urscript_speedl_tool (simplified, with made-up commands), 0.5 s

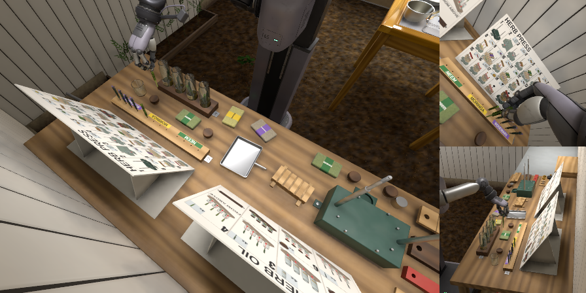R -204 434 514, 0 100 -1, -58 0 -82, 1, tips 13 32 105, 20 43 106, 5 48 106, -8 34 50. Base. Camera 652, 0 87 49, 100 0 0

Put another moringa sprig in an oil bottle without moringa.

speedl(in_tool([-0.013, -0.154, 0.001, 0.00, 0.00, 0.00]), a=5)
rq_move(253)
set_thumb([0.000, 0.000, 0.000])
set_index([0.000, 0.000, 0.000])
set_middle([0.000, 0.000, 0.000])
set_ring([0.000, 0.000, 0.000])
set_base([0.000, 0.000, 0.000])
